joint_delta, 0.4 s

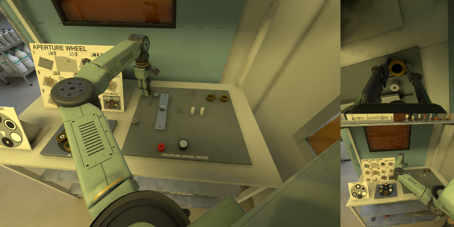R joints -13 100 93 65 79 91 88, 829 -218 832, 0 0 -100, 64 -76 0, 41. Torso joints 582. Base. Camera 226 -38 1310, 59 -32 -74, -48 -88 0

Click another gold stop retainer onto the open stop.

R421542462616468522453490 B500500500
